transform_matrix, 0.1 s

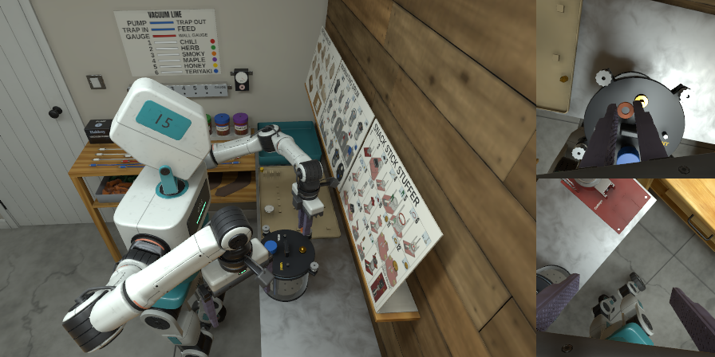R 359 -338 1294, 0 0 -100, -72 -70 0, 128. L 489 50 1122, -1 1 -100, 52 -85 -1, 22. Base. Camera 481 -702 1997, -11 75 -66, 99 15 -1
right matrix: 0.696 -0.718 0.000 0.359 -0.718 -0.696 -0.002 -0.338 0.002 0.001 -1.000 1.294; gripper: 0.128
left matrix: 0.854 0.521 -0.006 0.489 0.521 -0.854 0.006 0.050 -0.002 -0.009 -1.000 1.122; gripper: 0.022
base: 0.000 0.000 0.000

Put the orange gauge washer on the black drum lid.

right matrix: 0.696 -0.718 0.000 0.359 -0.718 -0.696 -0.001 -0.338 0.001 0.001 -1.000 1.295
left matrix: 0.855 0.519 0.002 0.498 0.519 -0.855 0.002 0.026 0.003 -0.001 -1.000 1.106; gripper: 0.000
